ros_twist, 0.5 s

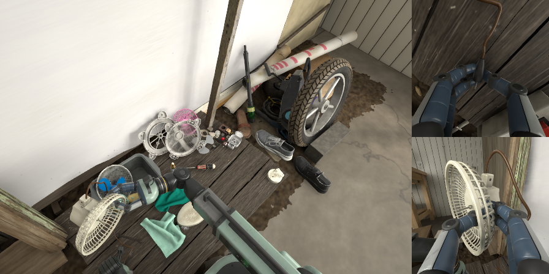R 615 58 530, 25 95 16, 97 -25 -2, 0, tips 0 7 138, 12 16 149, -12 16 149. L 525 175 123, 9 0 -100, -75 -66 -7, 3, tips 0 9 143, 12 -14 147, -12 -6 143. Camera 250 83 1340, 36 -43 -82, -68 -72 8

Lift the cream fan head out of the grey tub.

right_twist: {linear: {x: -0.003, y: 0.016, z: -0.037}, angular: {x: 0.09, y: -0.32, z: -0.03}}
right_gripper: {position: 0.000}
right_thumb: {thumb_x: 0.000, thumb_y: 0.000, thumb_z: 0.000}
right_index: {index_x: 0.000, index_y: 0.000, index_z: 0.000}
right_middle: {middle_x: 0.000, middle_y: 0.000, middle_z: 0.000}
left_twist: {linear: {x: 0.000, y: 0.000, z: 0.000}, angular: {x: 0.00, y: 0.00, z: 0.00}}
left_gripper: {position: 0.000}
left_thumb: {thumb_x: 0.000, thumb_y: -0.012, thumb_z: -0.010}
left_index: {index_x: 0.000, index_y: 0.010, index_z: -0.006}
left_middle: {middle_x: 0.000, middle_y: 0.008, middle_z: -0.006}
